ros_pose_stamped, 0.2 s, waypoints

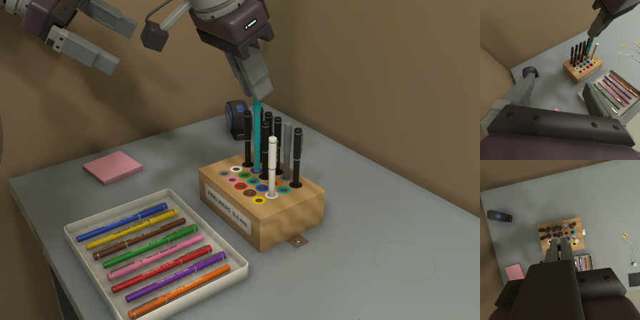R 464 -26 1058, 40 0 -92, -1 -100 0, 9. L 360 175 1085, 71 -43 -56, -63 -74 -22, 94. Camera 95 -524 1304, 49 72 -50, 82 -57 -2
right_pose: {position: {x: 0.4641, y: -0.0263, z: 1.0582}, orientation: {x: -0.979, y: 0.003, z: -0.206, w: 0.000}}
right_gripper: {position: 0.0093}
left_pose: {position: {x: 0.3597, y: 0.1746, z: 1.0848}, orientation: {x: 0.809, y: -0.352, z: 0.466, w: 0.064}}
left_gripper: {position: 0.0940}

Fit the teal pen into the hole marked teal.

right_pose: {position: {x: 0.4811, y: -0.0616, z: 1.0580}, orientation: {x: -0.978, y: 0.004, z: -0.206, w: 0.000}}
right_gripper: {position: 0.0003}
left_pose: {position: {x: 0.3602, y: 0.1747, z: 1.0845}, orientation: {x: 0.809, y: -0.352, z: 0.466, w: 0.063}}
